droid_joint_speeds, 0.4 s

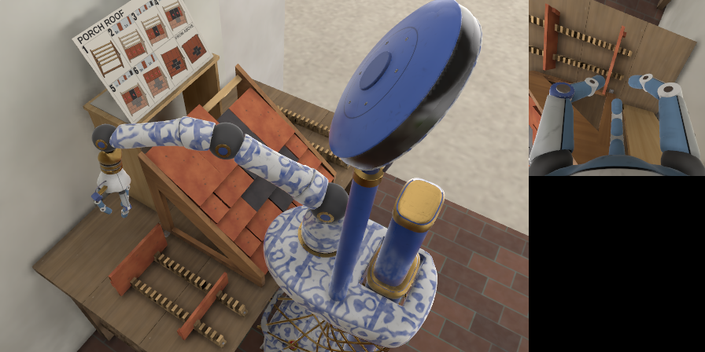R joints -16 52 16 49 2 78 38, 609 291 1050, -6 24 -97, 97 -22 -12, 40, tips 0 -28 147, 24 14 146, -24 14 147. Torso joints 570. Base. Camera -193 728 2173, 34 -53 -78, -85 -53 -1

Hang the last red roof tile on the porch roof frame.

[-0.36, 0.35, -0.17, -0.03, -0.32, -0.25, -0.03, 0.72, 0.000, 0.000, 0.000, 0.000, 0.000, 0.000, 0.000, 0.000, 0.000, 0.000, 0.000, 0.000, 0.000]
